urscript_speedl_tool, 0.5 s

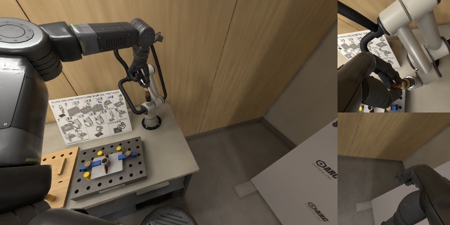R 486 275 179, 0 100 0, 37 0 93, 96, tips 15 -12 123, 21 106 124, 4 106 125, -13 107 122, -28 104 102. L -110 315 524, 26 94 -21, 74 -34 -58, 5, tips 16 -38 124, 24 -56 126, 6 -58 125, -10 -40 61, -21 -40 56. Base. Head 12 44. Camera 710, 0 70 72, 100 0 0

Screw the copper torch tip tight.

speedl(in_tool([0.001, 0.000, 0.000, 0.00, 0.00, 0.00]), a=5) # right
rq_move(0) # right
set_thumb([0.000, 0.000, 0.000]) # right
set_index([0.000, 0.000, 0.000]) # right
set_middle([0.000, 0.000, 0.000]) # right
set_ring([0.000, 0.000, 0.000]) # right
set_little([0.000, 0.000, 0.000]) # right
speedl(in_tool([-0.001, 0.000, 0.001, 0.00, -0.72, 1.96]), a=5) # left
rq_move(255) # left
set_thumb([0.001, -0.004, -0.002]) # left
set_index([0.000, 0.002, -0.001]) # left
set_middle([0.000, 0.000, 0.000]) # left
set_ring([0.000, -0.002, -0.007]) # left
set_little([-0.002, 0.000, -0.005]) # left
set_base([0.000, 0.000, 0.000])
set_head([0.00, 0.00])
